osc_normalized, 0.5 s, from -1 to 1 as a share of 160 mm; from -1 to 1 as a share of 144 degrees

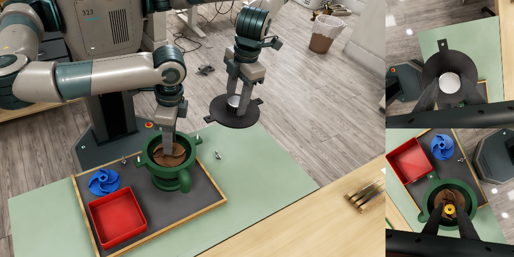R 639 -2 167, 0 0 -100, -80 60 0, 36. L 624 227 214, 0 0 -100, 100 -5 0, 54. Base. Camera 1121 -231 781, -59 37 -72, 49 87 5

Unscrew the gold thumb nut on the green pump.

[-0.004, 0.000, 0.000, -0.001, 0.000, -0.175, 0.46, 0.000, 0.000, 0.000, 0.000, 0.000, 0.000, 0.32, 0.000, 0.000, 0.000]
